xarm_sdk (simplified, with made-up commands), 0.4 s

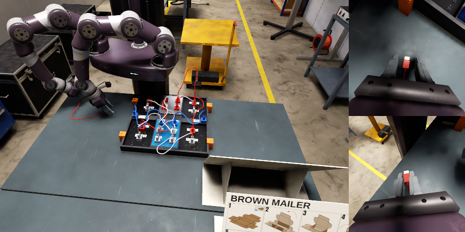R 141 -265 42, -63 43 -65, 56 83 0, 17. L 218 -77 30, -24 34 -91, 82 57 0, 44. Base. Camera 945 557 837, -68 -24 -69, -33 94 0
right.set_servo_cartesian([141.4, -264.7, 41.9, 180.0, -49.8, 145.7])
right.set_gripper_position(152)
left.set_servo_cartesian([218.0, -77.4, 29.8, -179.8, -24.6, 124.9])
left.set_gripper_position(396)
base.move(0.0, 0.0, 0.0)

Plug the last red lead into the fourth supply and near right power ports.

right.set_servo_cartesian([141.5, -264.7, 41.9, 179.9, -49.8, 145.7])
right.set_gripper_position(0)
left.set_servo_cartesian([218.5, -77.9, 20.5, -180.0, -24.8, 124.8])
